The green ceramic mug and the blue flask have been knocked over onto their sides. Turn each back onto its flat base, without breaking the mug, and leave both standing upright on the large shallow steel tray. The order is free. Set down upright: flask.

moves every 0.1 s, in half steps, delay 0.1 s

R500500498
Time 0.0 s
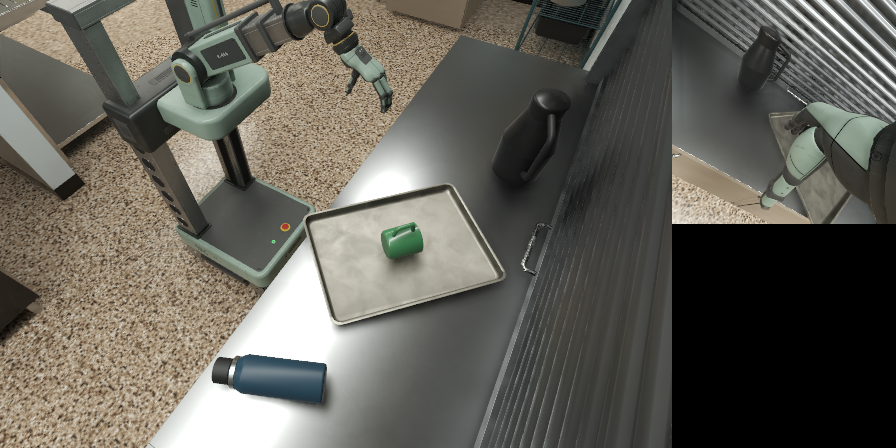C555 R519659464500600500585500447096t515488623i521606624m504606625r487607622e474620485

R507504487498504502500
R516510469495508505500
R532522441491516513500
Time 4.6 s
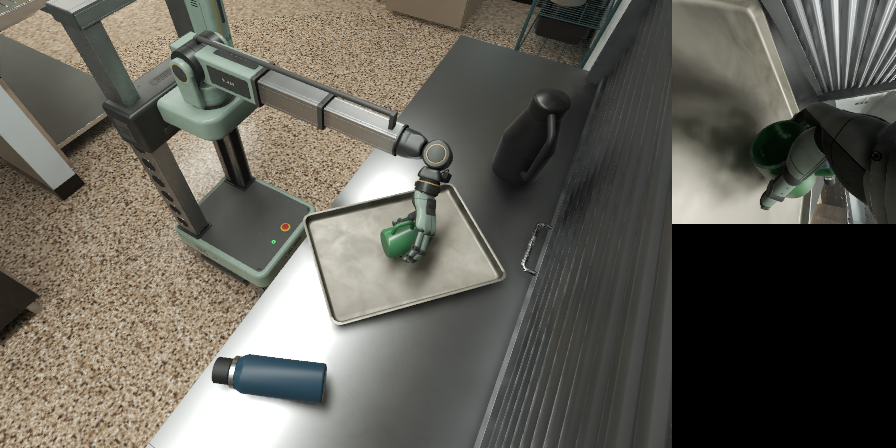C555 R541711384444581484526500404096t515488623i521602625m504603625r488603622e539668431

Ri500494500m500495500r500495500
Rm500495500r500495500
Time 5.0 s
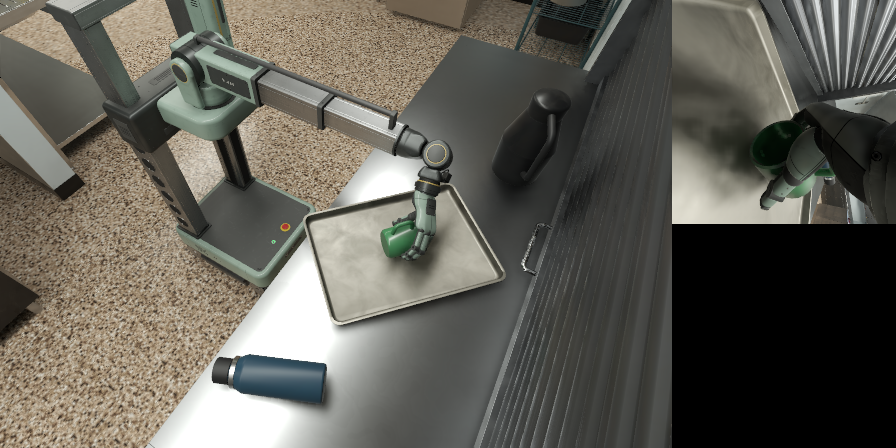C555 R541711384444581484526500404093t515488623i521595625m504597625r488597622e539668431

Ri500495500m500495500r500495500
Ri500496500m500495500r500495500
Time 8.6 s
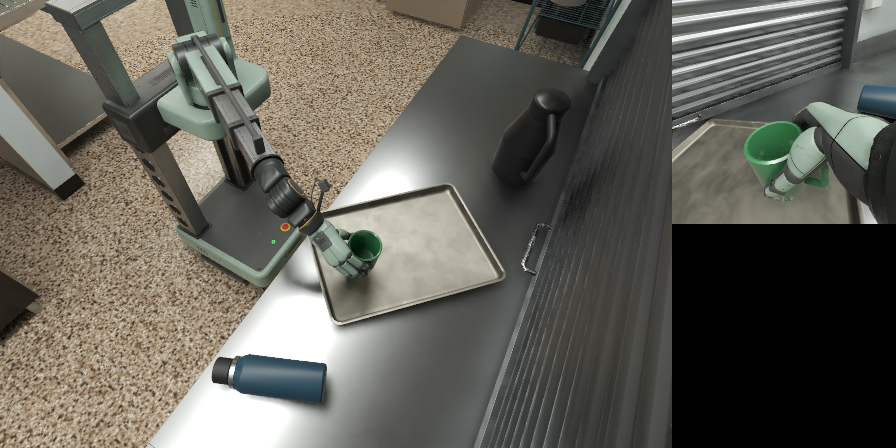C555 R512699367568571519527500404069t514499626i521583625m504584625r488578621e457665406

R487518493506500479500
Rr500501500
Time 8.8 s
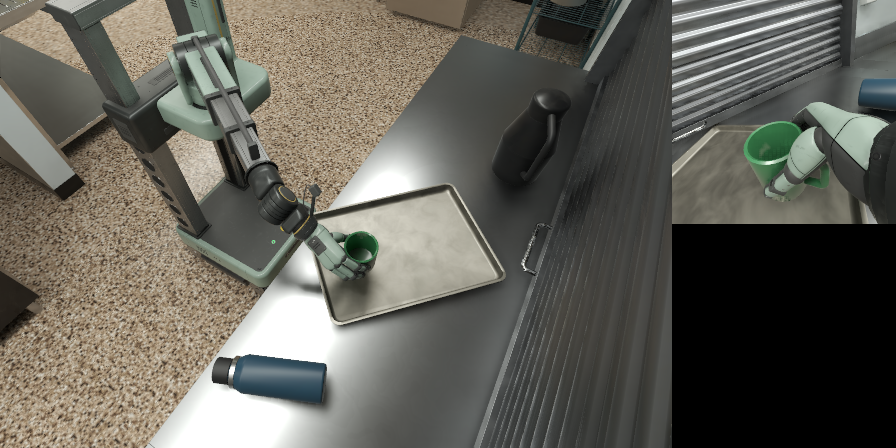C555 R510700366573565520527500404069t514499626i521583625m504583625r488578621e453669405

hold
hold
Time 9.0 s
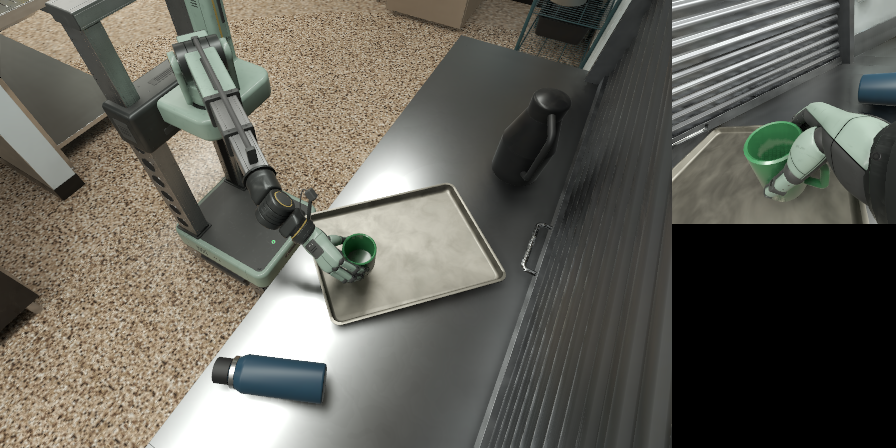C555 R510701366576562521527500404069t514499626i521583625m504583625r488578621e451672404

R500500500500500498500m500490498r500499500
hold
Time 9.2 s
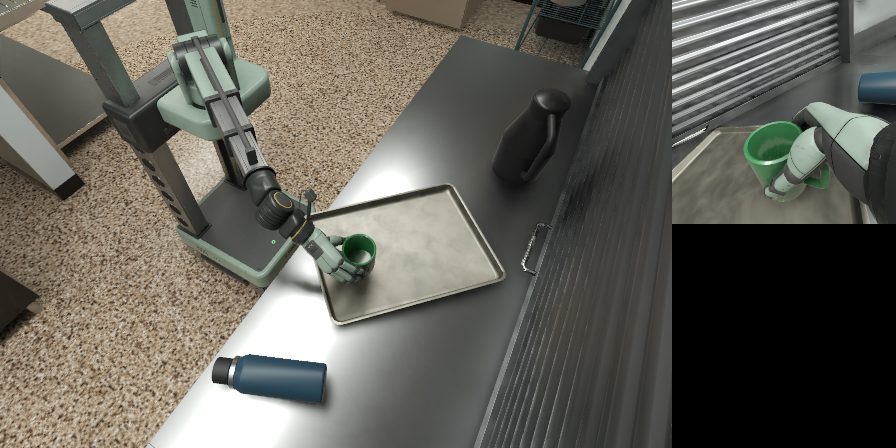C555 R510702366576562521526500404069t514499626i521583625m504583625r488578621e451672404

hold
Rt504527501r500501500
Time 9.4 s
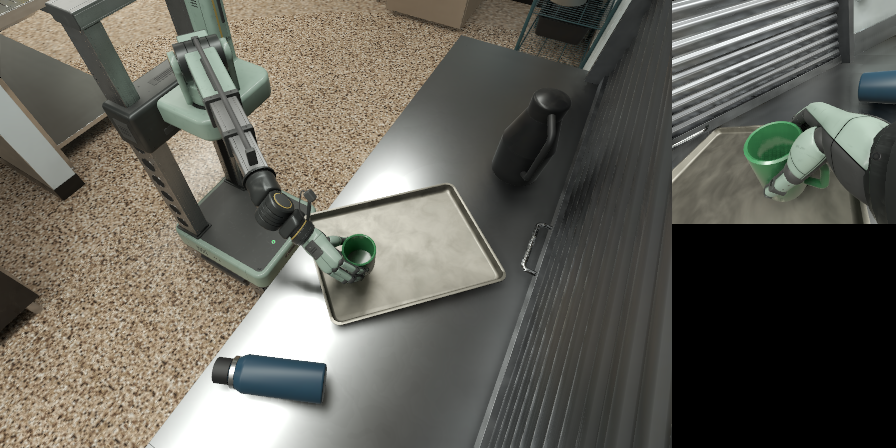C555 R510702366576561521527500404069t514499626i521583625m504583625r488578621e451672404

R500498502498500502500
R503504505493500505500
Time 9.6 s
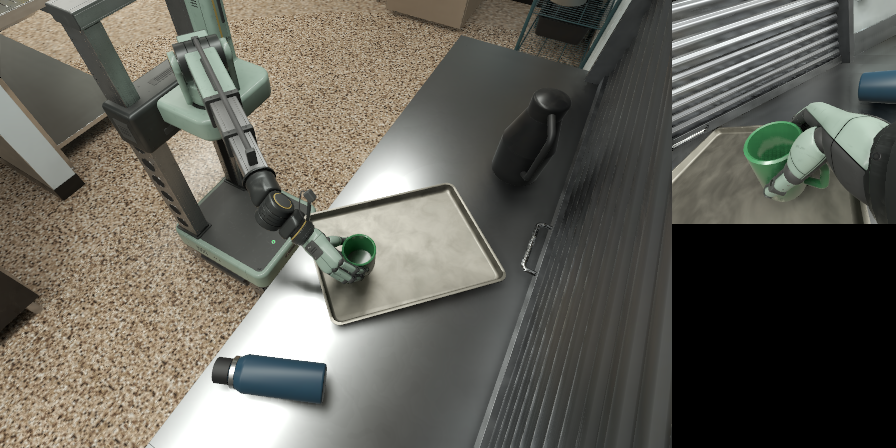C555 R510702366576561521527500404069t515499626i521583625m504583625r488578621e451673404

R504512509484500507500i499478497r500499500
R508520514480500510500
